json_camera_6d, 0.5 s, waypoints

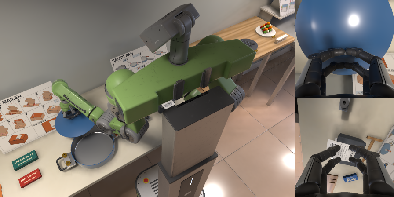R 85 -18 1420, 3 64 77, -73 -51 45, 20, tips 19 -18 147, 18 18 146, -18 18 147, -18 -18 147. L -440 95 1357, 2 60 80, -85 44 -30, 0, tips 20 8 131, 18 -7 131, -18 -5 129, -18 5 130. Base. Camera 2041, -3 -64 -77
{"right": {"position": [0.085, -0.018, 1.420], "rotation": [-0.682, 0.578, -0.448, -0.731, -0.509, 0.455], "gripper": 0.020, "thumb": [0.019, -0.018, 0.147], "index": [0.018, 0.018, 0.146], "middle": [-0.018, 0.018, 0.147], "ring": [-0.018, -0.018, 0.147]}, "left": {"position": [-0.440, 0.095, 1.357], "rotation": [0.533, 0.673, -0.513, -0.846, 0.439, -0.304], "gripper": 0.000, "thumb": [0.020, 0.008, 0.131], "index": [0.018, -0.007, 0.131], "middle": [-0.018, -0.005, 0.129], "ring": [-0.018, 0.005, 0.130]}, "base": [0.000, 0.000, 0.000]}

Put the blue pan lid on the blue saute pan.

{"right": {"position": [0.086, -0.018, 1.419], "rotation": [-0.682, 0.578, -0.448, -0.731, -0.510, 0.454], "gripper": 0.020, "thumb": [0.019, -0.017, 0.146], "index": [0.018, 0.019, 0.146], "middle": [-0.018, 0.019, 0.147], "ring": [-0.018, -0.019, 0.147]}, "left": {"position": [-0.440, 0.094, 1.354], "rotation": [0.533, 0.672, -0.514, -0.846, 0.439, -0.304], "gripper": 0.000, "thumb": [0.019, -0.011, 0.116], "index": [0.017, 0.021, 0.105], "middle": [-0.018, 0.021, 0.109], "ring": [-0.018, -0.021, 0.109]}, "base": [-0.079, -0.012, 0.000]}
